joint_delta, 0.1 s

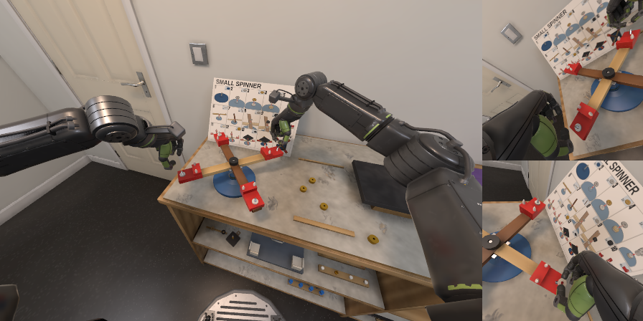R joints 90 24 -77 64 85 -83 18, 592 -110 146, -34 -2 -94, 86 40 -32, 3, tips 18 32 107, 18 58 108, 7 43 69, -9 41 61, -21 40 55. L joints 102 63 -88 126 70 -78 62, 449 221 179, -1 0 -100, -100 6 1, 15, tips 17 -25 106, 17 -68 108, 6 -43 74, -10 -41 66, -22 -40 58. Torso joints 384. Base. Head 3 44. Camera 106 5 518, 72 4 -69, 5 -100 0

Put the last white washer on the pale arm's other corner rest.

R493508501513496509509497t500501499i501498499m500500500r500500500l500500500 L500500500500500499500500t500500500i500500500m500500500r500501500l501501502 B500500500
